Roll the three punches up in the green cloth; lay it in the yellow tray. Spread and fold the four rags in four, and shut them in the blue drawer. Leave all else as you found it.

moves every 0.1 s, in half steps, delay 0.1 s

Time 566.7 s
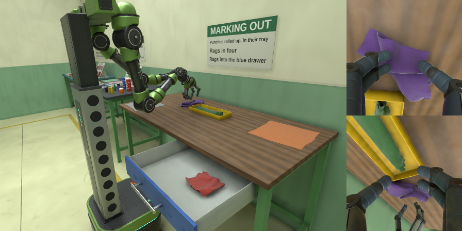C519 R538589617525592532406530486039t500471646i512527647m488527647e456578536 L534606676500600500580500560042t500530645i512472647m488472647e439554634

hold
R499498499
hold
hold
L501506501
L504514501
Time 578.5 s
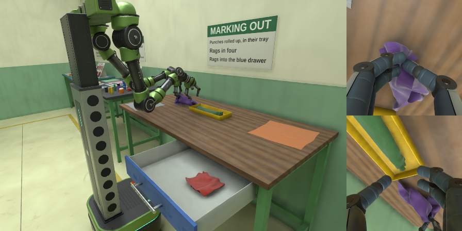C519 R538589617525592532406530487039t500471646i512527647m488527647e457578536 L507604691501600500560500580000t500506643i512494644m488494644e421566635

L440496510499484501500
L449498508500486500500
L459498506500490500500
L475498504
hold
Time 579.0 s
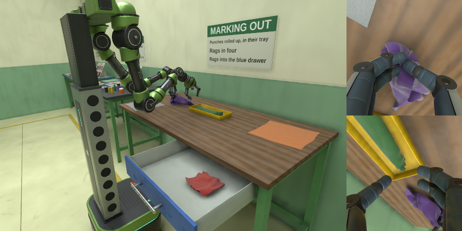C519 R538589617525592532406530487039t500471646i512527647m488527647e457578536 L497604693500600500552500585000t500506643i512494644m488494644e416569633

hold
hold
R498500509497498500500
R496502523494494500500t500499500i500501500m500501500
R495504544490490502500
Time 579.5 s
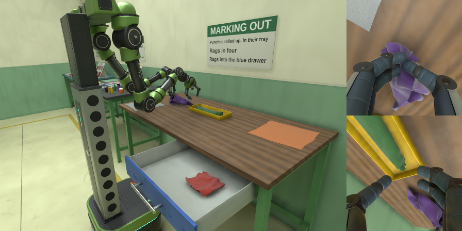C519 R538590618524592531406530485039t500471646i512528647m488528647e457578537 L496604693500600500552500585000t500506643i512494644m488494644e416569633

R495506563486486504500
R493508574485482505500t500499500m500501500
R492508581483480507500i500501500m500501500
R492508581483480507500
R490508583483478507500t500499500m500501500
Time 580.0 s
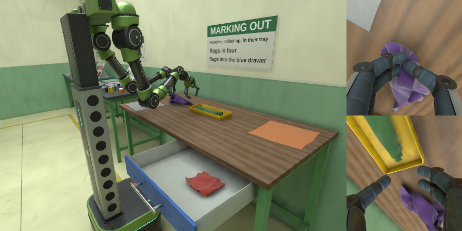C519 R537592632518596523407524472041t500470646i512529647m488529647e463574548 L496604693500600500552500585000t500506643i512494644m488494644e416569633

R492508581483478507500
R492508581485478508500i500501500m500501500
R493510580485478508500
R493516580485476508500
R496524577483474507500
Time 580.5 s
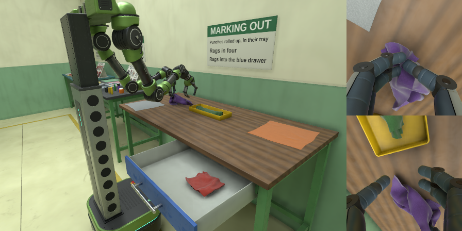C519 R535594648510598514412516455043t500469646i512530647m488530647e470567562 L496604693500600500552500585000t500506643i512494644m488494644e416569633

R498532574482470508500
R500540569481468510500
R499542564482468511500
R500536554486472509500
R499528540491478508500
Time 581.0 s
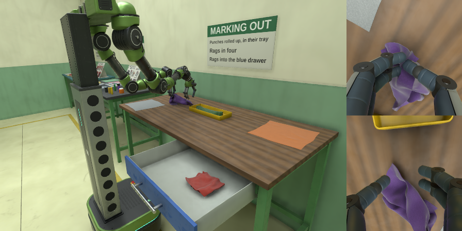C519 R535602662502600502422503437043t500469646i512530647m488530647e476557575 L496604693500600500552500585000t500506643i512494644m488494644e415569633

R498516523
R499508510497492503500
hold
hold
hold
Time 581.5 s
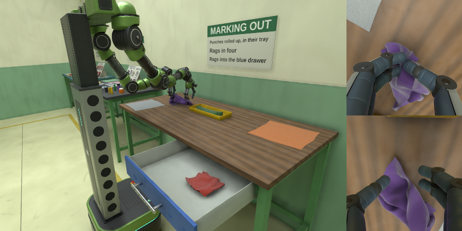C519 R535604665500600500427499432043t500469646i512530647m488530647e478553579 L496604693500600500552500585000t500506643i512494644m488494644e415569633

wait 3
R500496497
hold
hold
R500504500
R500514503
R500528506
R500538508
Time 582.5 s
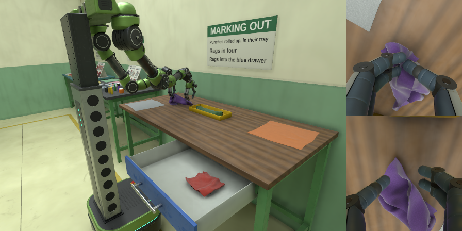C519 R535606666500600500427500432043t500469646i512530647m488530647e478553579 L496604693500600500552500585000t500506643i512494644m488494644e415569633

R502540507
R500538506
R499534501501500499500
R499530499
R500528497
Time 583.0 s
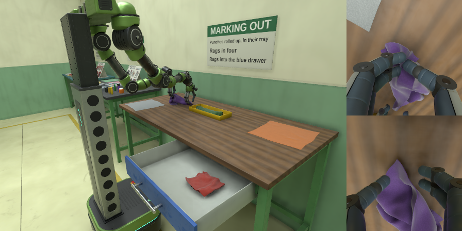C519 R535614667500600500427500432043t500469646i512530647m488530647e479551580 L496604693500600500552500585000t500506643i512494644m488494644e415569633

R500526497
R500522497
R499516499
hold
hold
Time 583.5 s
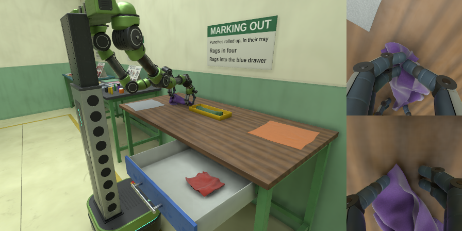C519 R535618667500600500427500432043t500469646i512530647m488530647e479551581 L496604693500600500552500585000t500506643i512494644m488494644e415569633

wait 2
R498500496
hold
R500502497
R500502497
R499502499
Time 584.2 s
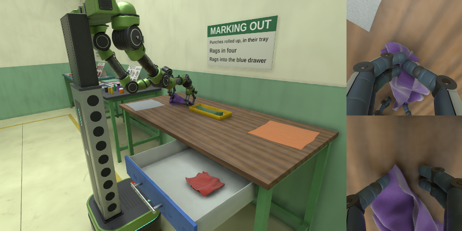C519 R535619667500600500427500432043t500469646i512530647m488530647e479551581 L496604693500600500552500585000t500506643i512494644m488494644e415569633

hold
hold
Rt500499500
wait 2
Rt500502500i500498500m500498500
R498502496t500506499i500495499m500495499
Rt500511497i500491498m500491498
Rt500518494i500485496m500486496
R498500496t500517495i500486497m500487497
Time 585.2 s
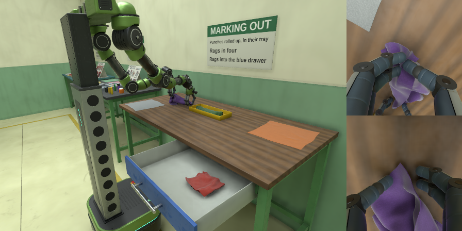C519 R535620667500600500427500432025t500480643i512521645m488522645e479551581 L496604693500600500552500585000t500506643i512494644m488494644e416569633

Rt500494503i500504502m500504502
Rt500490505i500506503m500506503
R497500497
Rt500499501i500499500m500499500
Rt500505499i500495499m500495499
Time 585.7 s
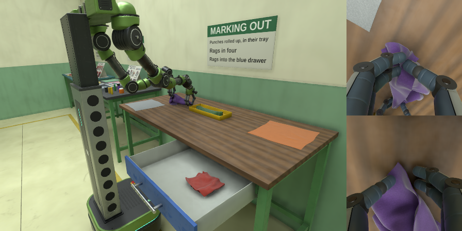C519 R535619667500600500427500432026t500478645i512521647m488522646e479551581 L496604693500600500552500585000t500506643i512494644m488494644e415569633

Rt500510497i500491498m500491498
Rt500517494i500487496m500487496
R497502495t500516493i500487495m500487495
Rt500509497i500492498m500492498
Rt500498502i500500501m500500501
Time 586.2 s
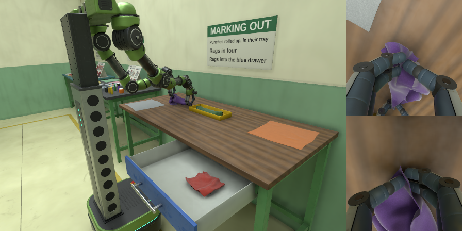C519 R535620667500600500427500432000t500495639i512508643m488508642e479551581 L496604693500600500552500585000t500506643i512494644m488494644e416569633

Rt500492505i500505503m500506503
R499500499t500492505m500505503
R499502499i500504502m500504502
Rt500495502
hold
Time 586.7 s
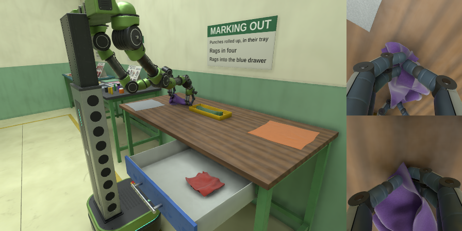C519 R535619667500600500427501432006t500489643i512512645m488513645e479551581 L496604693500600500552500585000t500506643i512494644m488494644e415569633

R498504496t500496502m500502501
R498502496t500496502i500502501
Rt500498502i500501501m500501501
Rt500503499i500497499m500497499
Rt500508497i500492498m500493498
R497502495m500493498
Rt500510495i500490496m500490496
Rt500509496i500492497m500492497
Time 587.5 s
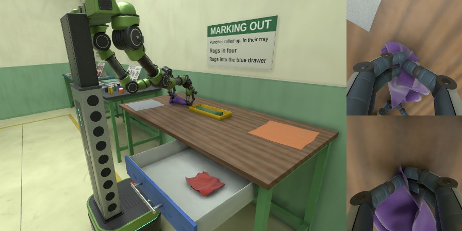C519 R535620667500600500427500432000t500494642i512507644m488508644e478551580 L496604693500600500552500585000t500506643i512494644m488494644e416569633

R497500497t500512494i500489495m500490496
R497500497t500513494m500490496
Ri500489495m500489496
Ri500488495
R498502496t500513493m500489495
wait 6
R500500497
hold
hold
hold
hold
R500496497
R498492496
R498484496
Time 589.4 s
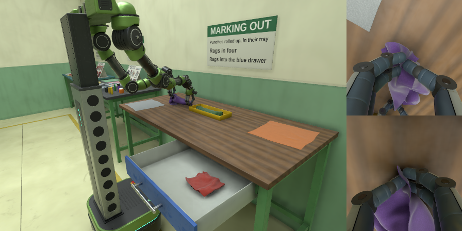C519 R535620667500600500427500432000t500495642i512506644m488506644e478552580 L496604693500600500552500585000t500506643i512494644m488494644e416569633

R497474495500502500500
R494466492500506500500
R491460486500508500500
R488456481500512500500
R486454480500514500500
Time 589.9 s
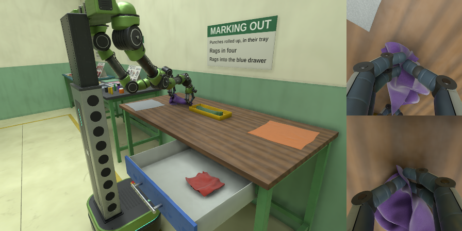C519 R534614665500600500425500434000t500495642i512506644m488506644e477554578 L496604693500600500552500585000t500506643i512494644m488494644e415569633

R486454477500516500500
R485456478500516500500
R486460480500514500500
R489468482500512500500
hold
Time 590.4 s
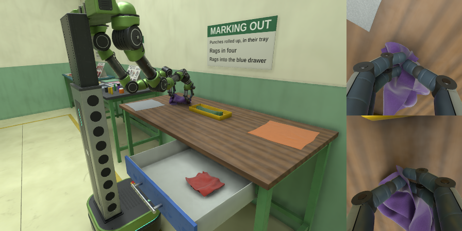C519 R531606662500600500418500442000t500495642i512506644m488506644e474557575 L496604693500600500552500585000t500506643i512494644m488494644e416569633

hold
R498496496
hold
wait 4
R495494490 L495496493501500499500
R492490479501502499500 L494490486501502499500
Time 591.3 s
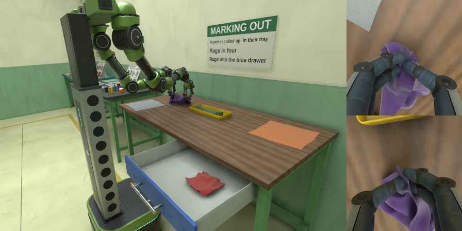C519 R531604661500600500417500444000t500495642i512506644m488506644e474558575 L496604693500600500552500585000t500506643i512494644m488494644e415569633

R485482465 L489484477503504497500
R479478452503504497500 L486478468503506497500
R477472445504506496500 L484474461504508496500
R474472439504506496500 L484472461504508496500
R475470438504506496500 L484472458504508496500
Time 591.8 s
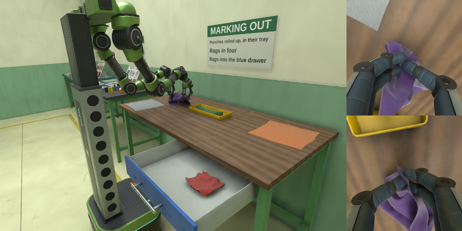C519 R528600652503600502416503447000t500495642i512506644m488506644e470564568 L494600688502600502555497583000t500506643i512494644m488494644e411572630

R475472438501506496500 L484472458504510496500
R475472438501506496500 L484472458504510496500
R474472439504506496500 L482472460504510496500
R474470439504506496500 L482472460504508496500
R475472440504506496500 L484472461504508496500
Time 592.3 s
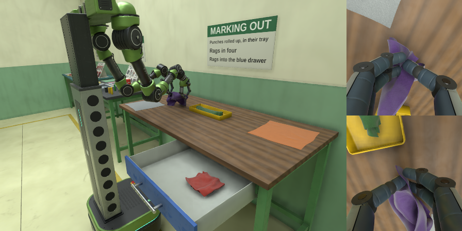C519 R523595640506600505414507450000t500495642i512506644m488506644e465571558 L491595680506600505560493579000t500506643i512494644m488494644e407574625

R480476450503506497500 L487476467504508496500
R484482461 L490482475
R489488477 L492490485
hold
hold
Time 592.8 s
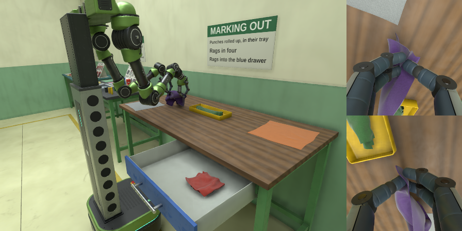C519 R520591633507600506412509453000t500495642i512506644m488506644e462573553 L489592675508599506563490577000t500506643i512494645m488494644e404575623

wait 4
L500498497
hold
hold
R499496499 L500494497
R499488499e500488500 L500486497e501488501
R499474499e500476500 L500474497e501476501
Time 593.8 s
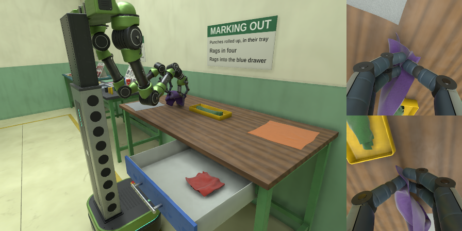C519 R520591633507600506412509452000t500495642i512506644m488506644e462573553 L489591675508599506563490577000t500506643i512494645m488494644e404575623

R499460499e500460500 L499460499e500460500
R499446499e501450501 L499446499e501450501
R499434499e502442504 L499434499e504444504
R500430497e503440505 L499430499e506442503
R500434497e502442504 L499434499e503442503
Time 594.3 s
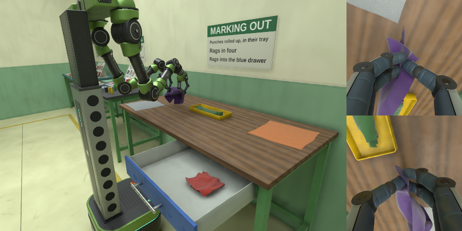C519 R520581633507600506412509452000t500495642i512506644m488506644e462563553 L489581675508599506563490577000t500506643i512494645m488494644e404566623

R500440497e501442501 L499440499e501442501
R499442499e501442501 L499442499e501442501
R499440499e501442501 L499442499e501442501
R499444499e500442500 L497444497e500442500
R499440499e501442501 L497440497e501442501
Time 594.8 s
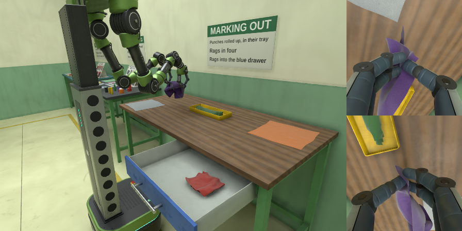C519 R520569633507600506412509452000t500495642i512506644m488506644e462552554 L489569675508599506563490577000t500506643i512494645m488494644e405554623

R497444497e500442500 L497442497e500442500
R497440497e500442500 L499440499e501442501
R499442499e500442500 L499442499e501442501
R499442499e501442501 L499442499e501442501
R499442499e501442501 L499442499e501442501
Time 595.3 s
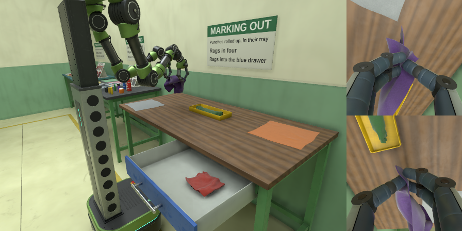C519 R520558633507600506412509452000t500495642i512506644m488506644e462541553 L489558675508599506563490577000t500506643i512494645m488494644e405543623

R499442499e501442501 L499442499e501442501
R499444499e500442500 L500444497e500442500
R500452497e498444496 L500452497e497444500
R500464497e498454496 L500464497e496454499
hold
